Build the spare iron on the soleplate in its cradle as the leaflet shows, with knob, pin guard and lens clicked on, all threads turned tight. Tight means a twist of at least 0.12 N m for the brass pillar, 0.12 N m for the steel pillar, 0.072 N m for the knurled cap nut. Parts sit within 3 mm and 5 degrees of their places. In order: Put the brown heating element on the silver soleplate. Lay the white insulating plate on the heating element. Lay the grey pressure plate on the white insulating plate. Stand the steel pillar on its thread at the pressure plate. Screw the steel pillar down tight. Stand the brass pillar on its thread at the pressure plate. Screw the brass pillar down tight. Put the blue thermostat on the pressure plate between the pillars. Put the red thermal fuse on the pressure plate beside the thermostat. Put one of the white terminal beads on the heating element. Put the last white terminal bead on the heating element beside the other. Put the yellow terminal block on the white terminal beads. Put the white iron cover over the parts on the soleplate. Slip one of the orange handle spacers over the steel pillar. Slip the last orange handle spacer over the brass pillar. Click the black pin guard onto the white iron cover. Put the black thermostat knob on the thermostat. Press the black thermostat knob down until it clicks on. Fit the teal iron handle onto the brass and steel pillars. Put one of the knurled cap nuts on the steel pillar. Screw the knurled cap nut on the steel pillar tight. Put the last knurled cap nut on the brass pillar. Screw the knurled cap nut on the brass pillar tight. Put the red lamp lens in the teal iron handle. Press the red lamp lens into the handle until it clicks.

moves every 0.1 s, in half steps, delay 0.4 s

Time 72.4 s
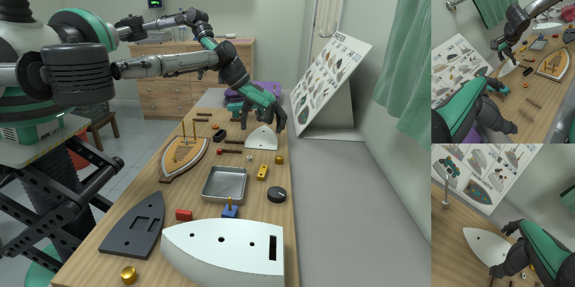C529 R527575409501600502597499477082t515498624i524596626m506595625r490540566l478539560e443521351 L494554463484597482424500565085t515503625i524404626m506403625r490460567l479461560e416517536

R426478416519500504500 L556538412512476491500t500506499i500497499m500498500r500500501l500500501
R425478414519500504500 L556538412512476491500i500497500
R425478414517500504500 L556538414512476491500
R426478416519500504500 L557538416511478493500
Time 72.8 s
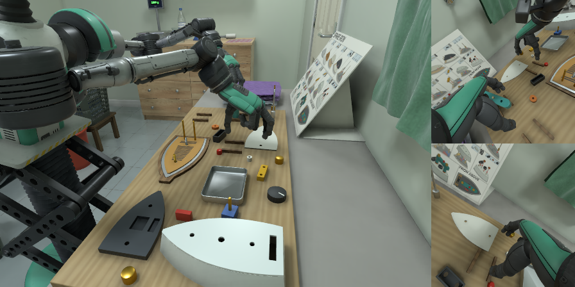C529 R514571394500599511597502477082t515498624i524596626m506595625r490540566l478539560e436519326 L505561448490598485416500555070t515494625i523409626m506408625r490460565l478461559e432535527

R426478416519500504500 L554536420509480494500e552514411
R426478416519502504500 L546532430509484494500
R426478416519502504500 L536524443507488496500
R426478416519500504500 L526518459505490497500
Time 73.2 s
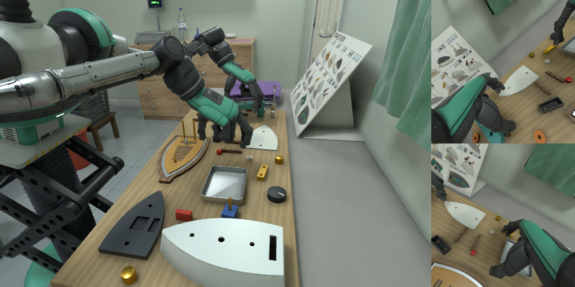C529 R498566376499597524597507477082t515498624i524596626m506595625r490540566l478539560e419520304 L518569429497600493408500539077t515499624i523406625m506407625r490460566l478461560e448546509

R426478416519500502500 L519512475503494497500
R426478416517500502500 L508508488
R426478416517500502500 L502502498
R426478418517500502500
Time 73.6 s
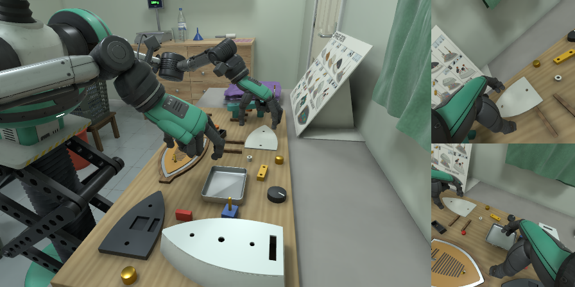C529 R483562359497592538597512477082t515498624i524596626m506595625r490540566l478539560e395521289 L528576414500600498404501528078t515500624i524406625m506406625r490460566l478461560e457548491

R432480423515500503500
R442482433513500501500
R453486445511500502500
R464490459
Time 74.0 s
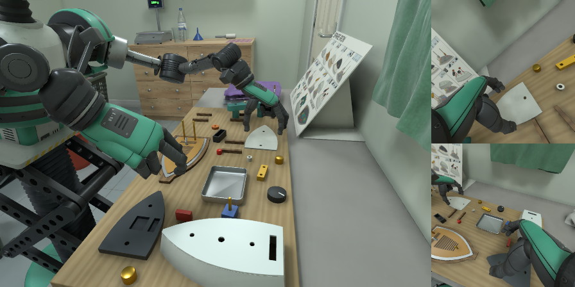C529 R467557342497587550596516478082t515498624i524596626m506595625r490540566l478539560e368520285 L531577411501600500403501525078t515500624i524406625m506406625r490460566l478461560e459548486

R475492473504498501500
R489496486
hold
hold
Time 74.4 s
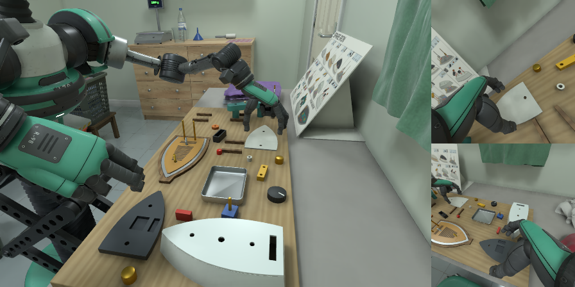C529 R454554328496581558596519479082t515498624i524596626m506595625r490540566l478539560e349518288 L531577411502600500403502525078t515500624i524406625m506406625r490460566l478461560e459548487

L500510498
L501522496
L501526496
L500520500
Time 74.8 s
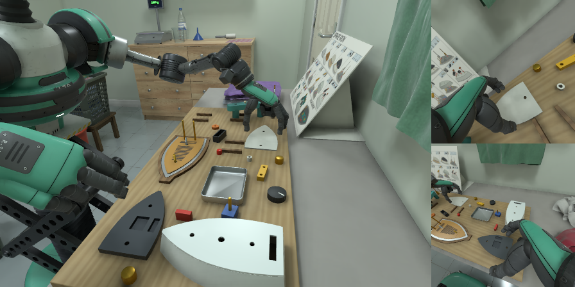C529 R451553324495580560596520481082t515498624i524596626m506595625r490540566l478539560e345517290 L531577411502600500403502525078t515500624i524406625m506406625r490460566l478461560e459548487

hold
hold
L500502500
Lt500501500
